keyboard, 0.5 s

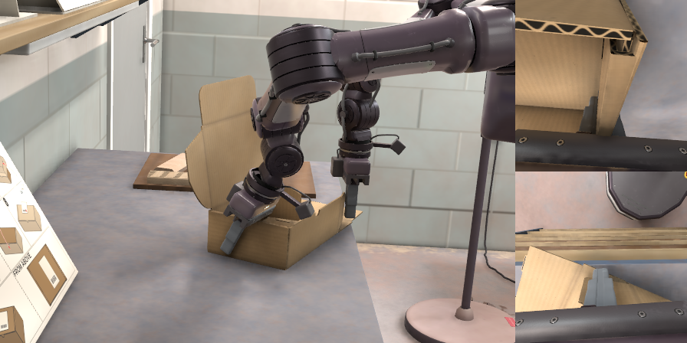R 219 519 1646, 0 100 -1, 5 -1 -100, 0. L -22 528 1439, -39 90 20, -45 0 -89, 9. Base. Camera 1412, 1 26 97, 100 -5 0

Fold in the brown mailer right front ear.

R> a68 r17 s22 e12 L> x3
